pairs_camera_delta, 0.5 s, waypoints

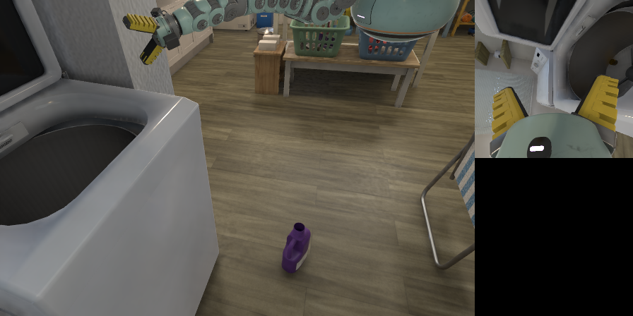R -271 -300 738, -85 49 -19, 1 38 93, 87. Camera 1362, -4 -78 -63

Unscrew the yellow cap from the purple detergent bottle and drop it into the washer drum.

position x=+20 y=+7 z=+18 rotation rx=+31.4 ry=-11.1 rz=-6.2 grip=-1
